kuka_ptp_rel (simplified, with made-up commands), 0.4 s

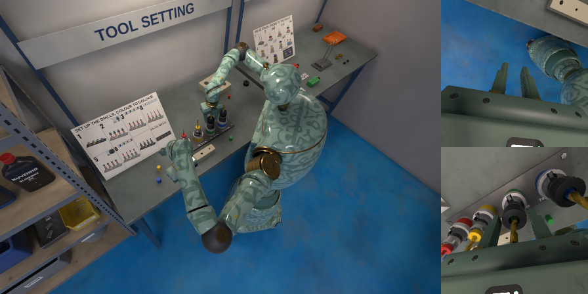R joints 110 28 -103 116 -112 94 -76, 403 -80 130, 0 0 -100, -72 -70 -1, 52. L joints 127 79 -98 126 154 -130 70, 353 354 242, 0 0 -100, -43 -90 0, 24. Torso joints 318. Base. Camera 133 690 1069, 14 -54 -83, -94 -34 7

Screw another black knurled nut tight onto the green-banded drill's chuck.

R: PTP_REL {A1 3.87, A2 -1.16, A3 -4.36, A4 -0.29, A5 4.21, A6 -4.57, A7 -49.33}
L: PTP_REL {A1 0.02, A2 -0.02, A3 0.00, A4 0.03, A5 0.03, A6 -0.01, A7 0.06}
